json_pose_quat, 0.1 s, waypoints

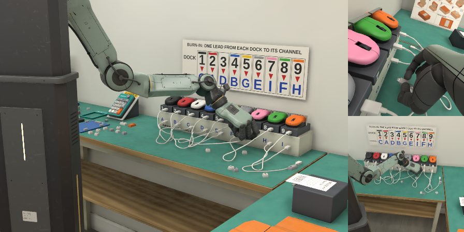R 376 -600 45, 27 -21 -94, -58 -82 2, 0, tips 23 42 128, 26 70 131, 8 54 76, -13 52 67. Base. Camera -1298 -671 552, 95 20 -24, 21 -98 0
{"arm": {"position": [0.376, -0.600, 0.045], "rotation": [0.062, 0.939, -0.296, 0.165], "gripper": 0.000, "thumb": [0.023, 0.042, 0.128], "index": [0.026, 0.070, 0.131], "middle": [0.008, 0.054, 0.076], "ring": [-0.013, 0.052, 0.067]}, "base": [0.000, 0.000, 0.000]}

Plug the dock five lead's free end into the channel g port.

{"arm": {"position": [0.383, -0.605, 0.034], "rotation": [0.065, 0.940, -0.289, 0.169], "thumb": [0.027, 0.061, 0.118], "index": [0.028, 0.052, 0.120], "middle": [0.008, 0.053, 0.077]}, "base": [0.000, 0.000, 0.001]}
